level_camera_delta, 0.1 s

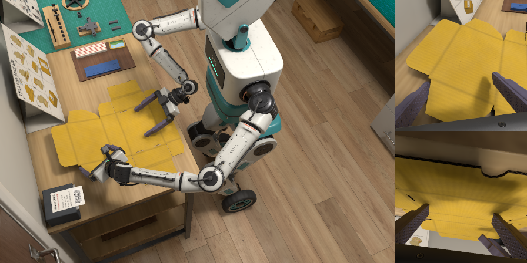R -174 1404 923, -77 55 -32, 38 0 -92, 128. L -341 1374 722, -55 63 54, 67 -6 74, 125. Base. Camera 1424, 4 85 53, 100 -5 0

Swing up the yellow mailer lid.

R501512503502500496500 L516457509500501499499 B500500500
